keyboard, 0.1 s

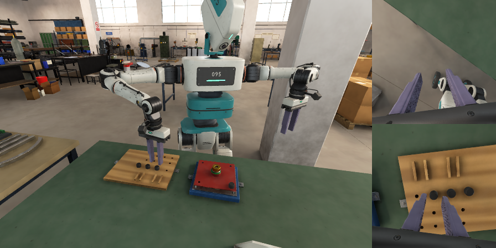R -130 490 644, 0 100 0, -89 0 45, 34. L 507 403 783, 0 100 0, -85 0 -52, 54. Base. Camera 539, 0 43 90, 100 -1 0

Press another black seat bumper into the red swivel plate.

R> f10
